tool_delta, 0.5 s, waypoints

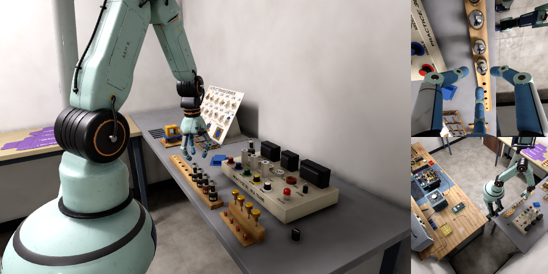R -56 366 848, 1 100 0, -98 1 20, 45, tips 0 -31 146, 27 16 146, -26 15 146. Base. Camera 493, -2 33 94, 100 5 0

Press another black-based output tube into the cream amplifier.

R503505511499500500500t500500500i500500500m500500500 B500500500
